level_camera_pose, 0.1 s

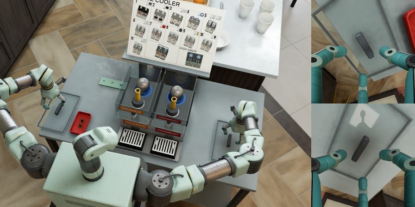R 452 1417 745, 0 100 0, 97 0 -24, 64, tips 0 -40 147, 35 20 147, -35 20 147. L -471 1422 917, 0 100 0, 97 0 -24, 64, tips 0 40 147, 35 -21 147, -35 -21 147. Base. Camera 1512, 3 84 54, 100 -4 0
R613854436500600500597500476064t500500500i500500500m500500500 L382855479500600500597500476064t500500500i500500500m500500500 B500500500

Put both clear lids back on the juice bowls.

R613858436500600500597500476047t500510500i491495500m509495500 L383860479500600500597499475046t500489500i490506500m509506500
